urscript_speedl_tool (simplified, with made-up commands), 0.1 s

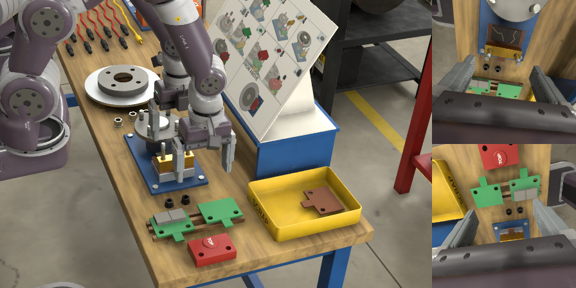R 23 910 1152, 0 100 0, -93 0 -37, 94. L -35 925 1311, 0 100 0, 93 0 37, 94. Base. Camera 1070, 3 59 81, 100 -6 0

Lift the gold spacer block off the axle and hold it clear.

right: speedl(in_tool([0.000, 0.000, 0.000, 0.00, 0.00, 0.00]), a=5)
right: rq_move(1)
left: speedl(in_tool([0.000, 0.000, 0.000, 0.00, 0.00, 0.00]), a=5)
left: rq_move(0)
set_base([0.000, 0.000, 0.00])
